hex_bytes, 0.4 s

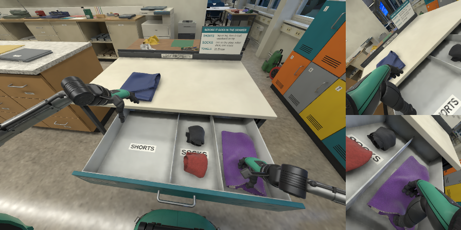R 302 555 151, -2 98 -18, 12 18 98, 67, tips 15 6 124, 21 88 125, 4 88 125, -13 88 122, -27 89 109. L -201 360 371, 4 99 10, -34 11 -93, 96, tips 15 11 123, 21 -105 125, 4 -104 125, -12 -105 122, -28 -100 105. Base. Head 6 36. Camera 1231, -1 73 68, 100 2 0

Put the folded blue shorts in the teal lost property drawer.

7FE7DF7F287F7F58004E0800800800800800800800800800800800800800800800800800800800800800000800800800800800800800800800800800800800800800800800800800800
